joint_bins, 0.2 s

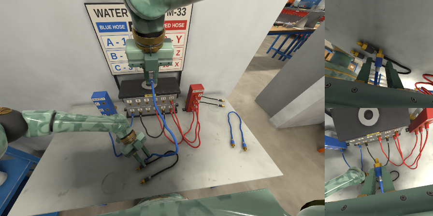R joints 136 13 -109 99 139 -87 103, 447 -10 376, 25 2 -97, 2 -100 -2, 14. L joints 82 30 -117 100 136 -58 112, 303 52 40, -50 -44 -75, 73 -68 -9, 32. Torso joints 365. Base. Camera 135 -9 580, 66 -8 -75, -12 -99 0

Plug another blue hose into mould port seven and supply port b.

128 128 128 128 128 128 128 1 128 128 128 128 128 128 128 1 128 128 128 128
